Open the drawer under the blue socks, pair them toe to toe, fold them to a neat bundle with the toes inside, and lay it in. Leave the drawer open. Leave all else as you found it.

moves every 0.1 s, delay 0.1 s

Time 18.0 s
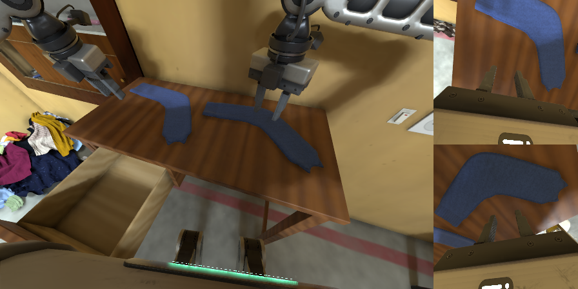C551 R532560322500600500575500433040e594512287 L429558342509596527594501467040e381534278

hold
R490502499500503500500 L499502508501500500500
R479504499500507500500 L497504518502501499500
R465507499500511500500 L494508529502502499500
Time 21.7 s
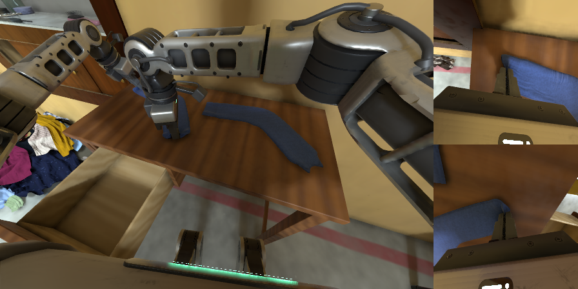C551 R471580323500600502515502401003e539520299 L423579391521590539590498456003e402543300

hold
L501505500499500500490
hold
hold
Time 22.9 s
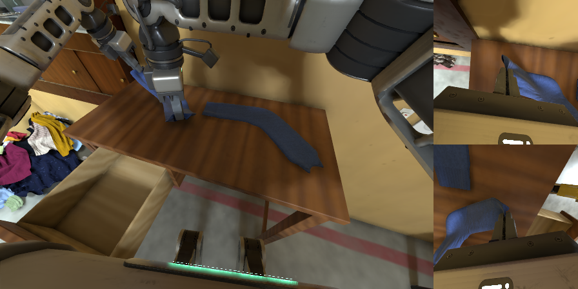C551 R478560323498600502517502402003e546511298 L431559389520591538591498458003e405536302

R540474497499497501500 L534475492497497501500
R546481497499496501500 L540481490497496501500
R550486496499496502500 L543486489497496502500e517492508
R551490495498496502500 L544490488497496502500e519492509
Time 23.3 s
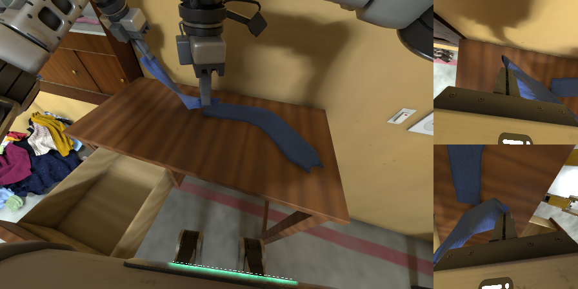C551 R497550321496600501522502403003e563506296 L447549385516592535593498463003e411531306

R552495496498496502500 L544496488497496501500e519496508
R552500496499496502500 L544500489497496501500e521496508
R552502496499496501500 L545502489497496501500
R553503496498496501500 L546503488497496501500
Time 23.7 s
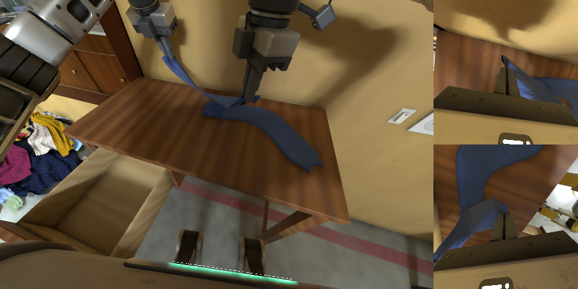C551 R520548319492600499528501404003e586508291 L466547379512594531595498469003e420528310

R553503496498496502500 L545504488497496501500
R553503496499495502500 L545503488497496501500
R552503496499495502500e536510471 L545503488497496501500
R552503496499496501500e532509470 L544504488497496502500
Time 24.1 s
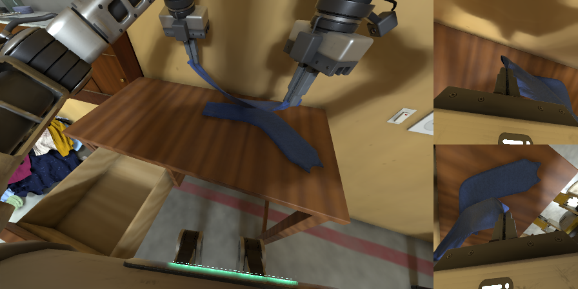C551 R544549317489599497535501406003e604513280 L486549374509596528597499475003e433527313

R551503496499496501500e526508472 L543504488498496502500
R546503496499496502500 L540503489498497501500
R535502497499497501500 L530502492498498500500
R522501499499498500500 L519502495499498500500
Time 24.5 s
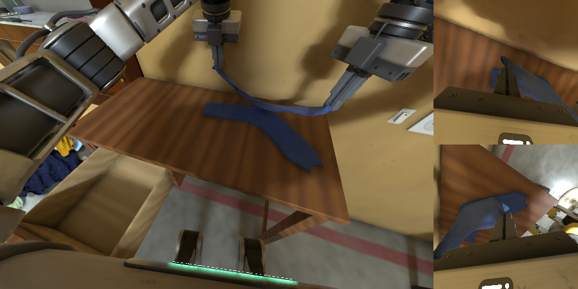C551 R565550315486599495540501408003e616517267 L504550369505597524598500480003e448525314

R510500500 L508501498
hold
R500500500
hold
hold
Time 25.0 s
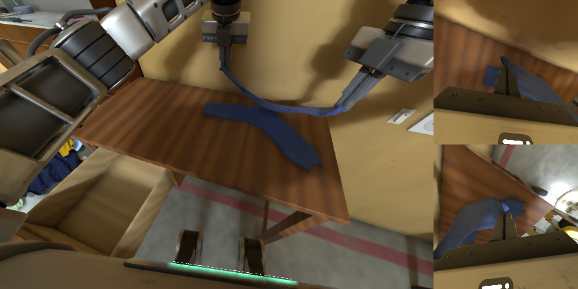C551 R569550315487599494541500409003e618519264 L508550368505597524598500481003e453525314

hold
R500506500 L499507500498500501500
R500514499 L499514500497500501500
R500522497 L498522499495500501500
R497526494 L495526496494499501500
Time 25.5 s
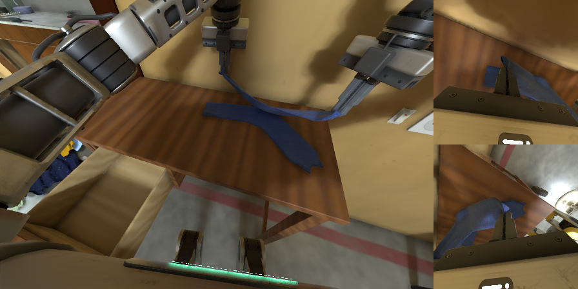C551 R569554315487599494541500409003e619520264 L507555368504598521598500481003e453526314

R493526491 L492527492493499501500
R491523488 L489524488493500502500
R489520486 L488520486495500501500
R488518485 L488518485497500500500
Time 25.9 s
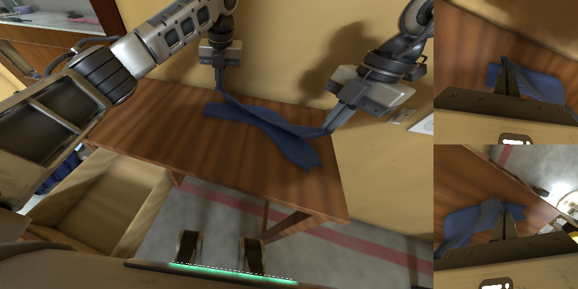C551 R566565310487599494541500409003e621524262 L504566364502599511598500481003e451533314

R487517485 L487517485e478514499
R488517485 L488517485e478512498
R490517488 L490518487
R492518491 L492518491
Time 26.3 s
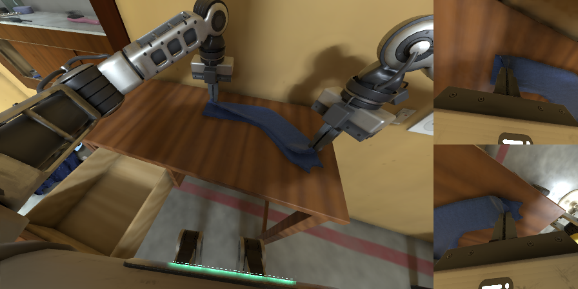C551 R560573304487599494541500409003e622527260 L498574357502600509598500481003e441539314

R495515494 L495514494
R497510496500500500510 L496509496500500501510
R500504496 L496505499
R502500495500500500521 L495501501500500500513
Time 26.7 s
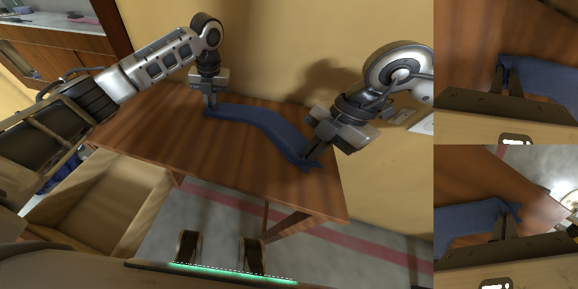C551 R558579301487599494541500409013e622529260 L496579355501600509598500481013e437544313

R503499494 L494500501
R503499495500500500513 L493500501500500500513
R503499495 L493499501
R502499495 L494498501
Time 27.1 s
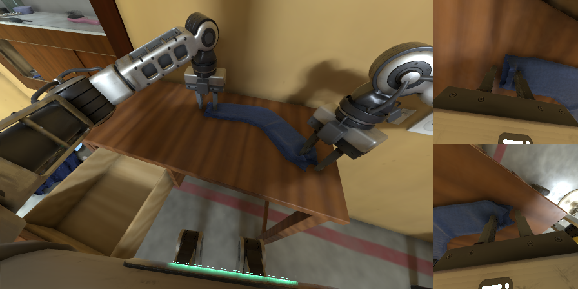C551 R559579299487599494541500409039e623529258 L493579355502600509598500481039e434544312

R501499497501500499500 L493494502
R500499501503500497507 L491488502499500500504e493488501
R499500503505500495500e498494505 L482482503e484480500
R498500504506500493500 L470478504498500500507e478477498
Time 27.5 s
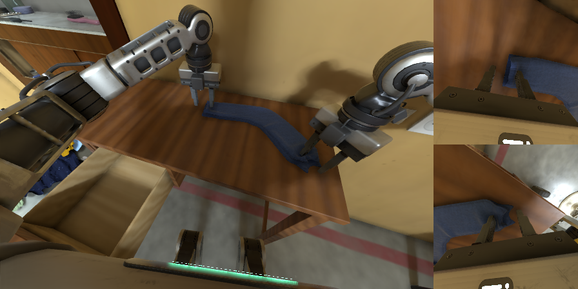C551 R560578298490599497541502409046e623529257 L489575356502600509598500481043e432542312

R498499504506501494500 L459479504497500501500e473477495
R499500502504500496500 L453481504496500501507e470478492
R500501501502500498500e499500502 L451482505496500501500e472480490
R500500500501500499503e501500500 L453483505496500501503e477483490
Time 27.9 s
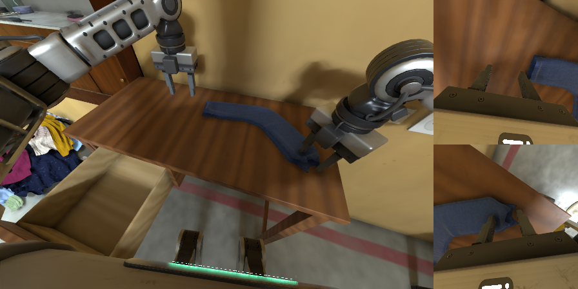C551 R559578300498600504541505409046e622527259 L471566358501600504598500481057e420532310

L463488503496500501500e483485492
L475492502e489489494
L487495501499500500500e494493496
hold
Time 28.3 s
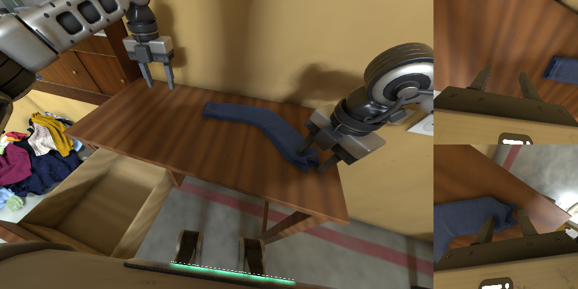C551 R559578299498600505541505409049e622527260 L456561360500600500598500481060e412525307

hold
hold
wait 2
R500502500
R500504500
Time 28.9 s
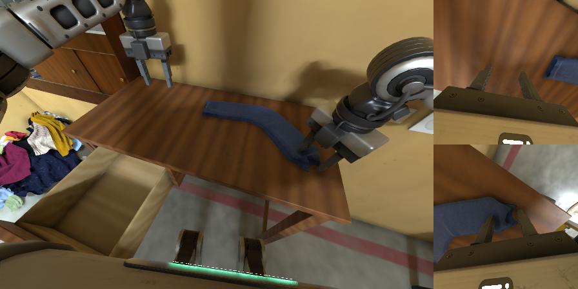C551 R559577300498600505541505409049e622527260 L456560359500600499598500481060e412524306

R500507500
R500508500
R500506500
R500507501499500500487
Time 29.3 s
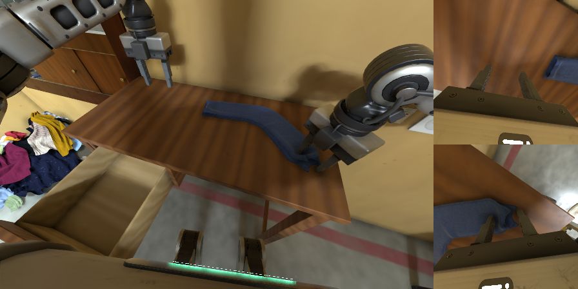C551 R559579300498600506541506409049e622528260 L456560360500600499598500481060e412524306

R499507502
R498507503499500500486
R498507505
R498507504498500500490
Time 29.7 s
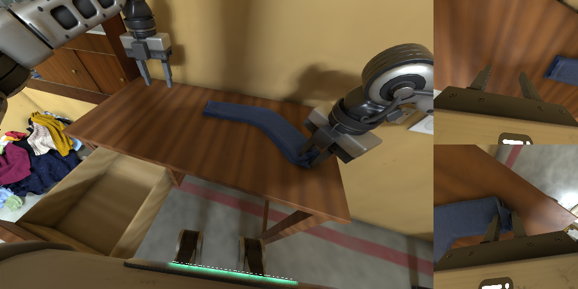C551 R559579301497600506541507409024e622528260 L456560360500600499598500481060e412524306

R498507506499500500490
R498507505499500499493
R497507506499500499493
R498507505
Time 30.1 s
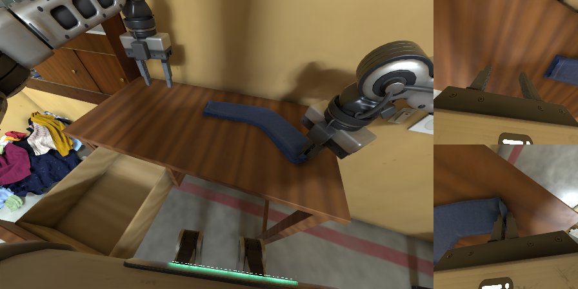C551 R558579303498600506541507409006e621528263 L456560360500600500598500481060e412524306

R499506503
R499504502e499496502
R499500503499500500490e497496504
R498494505e498496504
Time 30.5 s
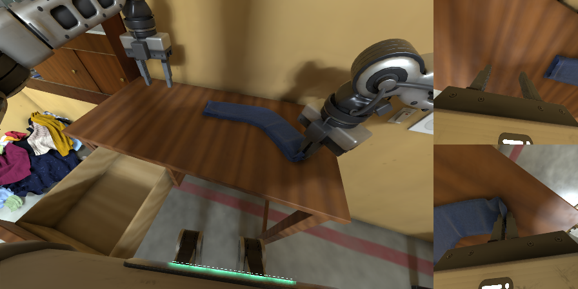C551 R557579305498600506541506409006e620527264 L456560360500600500598500481060e412524306

R497485507
R496479509
R496481508
R497486506
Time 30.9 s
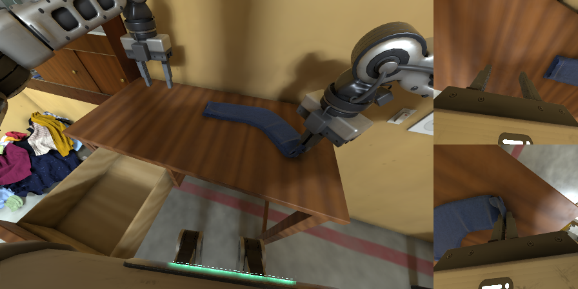C551 R556574307498600505541505409005e618525267 L456561359500600499598500481060e412524306

R498492503
hold
hold
hold
